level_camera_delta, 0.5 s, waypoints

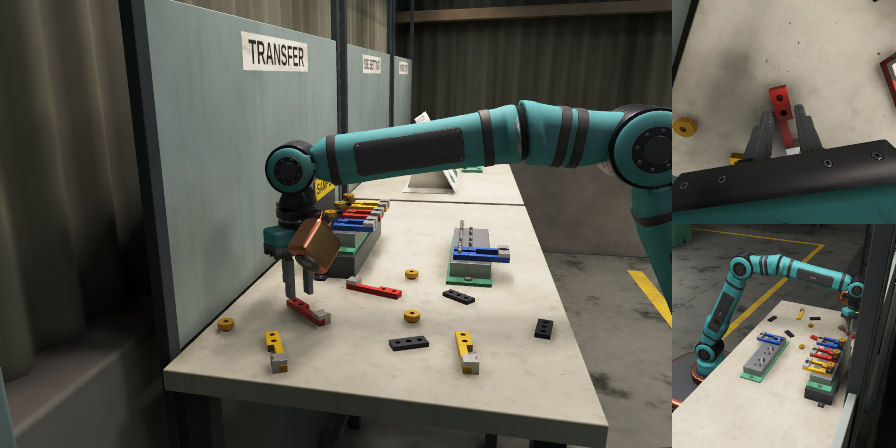R -73 368 908, 1 100 0, 82 -1 57, 27. Base. Camera 406, 0 26 97, 100 2 0

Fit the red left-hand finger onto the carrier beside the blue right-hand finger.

R499517499500499500509 B500500500
